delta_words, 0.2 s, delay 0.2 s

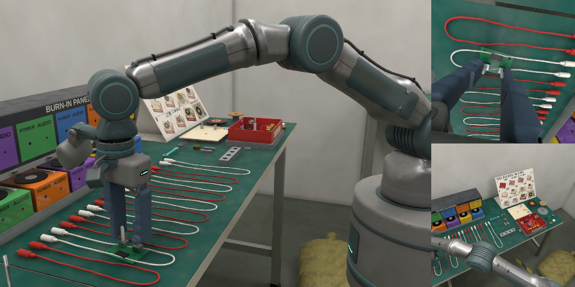R -175 345 619, -3 100 3, -86 -4 50, 38. Base. Camera 382, 0 29 96, 100 1 0

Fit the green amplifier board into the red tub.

R right 4 up 61 away 11 close 38
